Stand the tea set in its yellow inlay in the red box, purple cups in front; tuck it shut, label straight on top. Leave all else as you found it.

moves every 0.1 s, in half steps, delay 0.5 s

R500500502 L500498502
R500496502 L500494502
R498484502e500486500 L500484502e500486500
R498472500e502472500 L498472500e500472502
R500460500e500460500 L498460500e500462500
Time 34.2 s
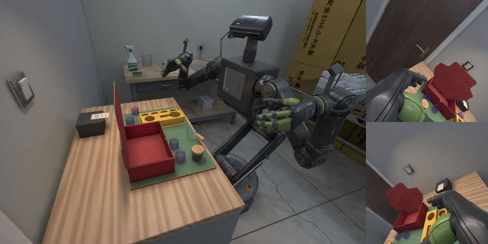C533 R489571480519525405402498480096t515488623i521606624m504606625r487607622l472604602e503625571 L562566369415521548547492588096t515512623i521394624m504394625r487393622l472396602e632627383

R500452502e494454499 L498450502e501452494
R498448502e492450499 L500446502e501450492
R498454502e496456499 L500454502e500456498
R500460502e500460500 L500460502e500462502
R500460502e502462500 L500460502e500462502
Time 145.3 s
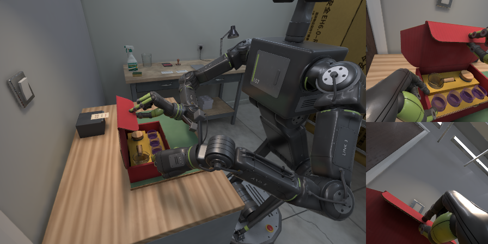C533 R458576378407521468480402494000t516536624i517555627m507545563r490543556l478541551e508583471 L484603354478570567595501531017t517475624i516431625m507456572r490459564l479460558e589598316

R507452507511500463500e482462499
R505460507510500471500
R503472505507500481500
R501484504503500490500
Rt501514495
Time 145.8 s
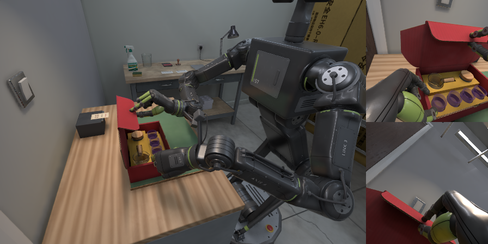C533 R459575378410531470471405491000t517535624i517554626m507545563r490543556l478541551e507581472 L484603354478570567595500531017t517476624i516432625m507456573r490459564l479460558e589599316

R499496504500502498500
hold
hold
Rt500510497i502486495
Rt500503499i500495498
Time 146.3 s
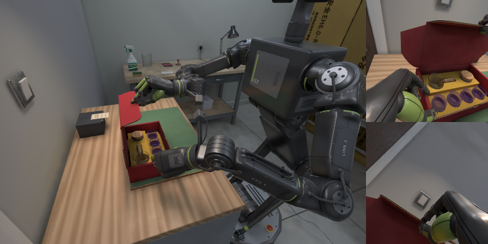C533 R461566379421555473448416483000t517537623i517551626m507545563r490543556l478541551e504574472 L484603354478570567595500531017t517476624i516432625m507456573r490459564l479460558e589599316

Rt500499500i500501500
Rt500497500i499503500
Rt500495500i500504500
R502498502t499482501i499521499m500499505r500498504l500499502
Rt498486500i498521498m500499507r500499504l501498505
Rt498493500i498513499m500499504r500498507l500499504
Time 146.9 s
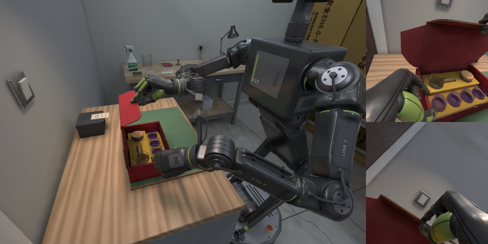C533 R461566379421556474447417483000t517537623i517553626m507545563r490543556l478541551e503574471 L484603354478570567595500531017t517476624i516432625m507456573r490459564l479460558e589599316

Ri499502500m500500506
Ri500498501r500500503l500500502
Rr500500502
Ri500499500m499500502r500500502
R504498503t500499501r500500502l500500502
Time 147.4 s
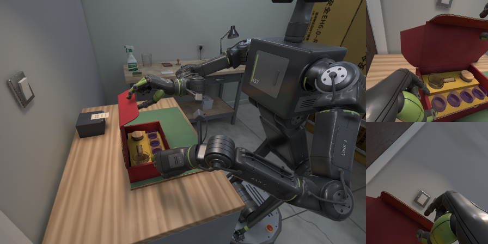C533 R460566379421556474447417483021t516522624i516573625m507544569r490541560l478540555e503574471 L484603354478571567595500531017t517476624i516432625m507456573r490459564l479460558e589598316

R508494503m500500501
R513490506r500500501
R525484512498500498500l501500501
R533480523495500495500
R537484540490500486500e500502526
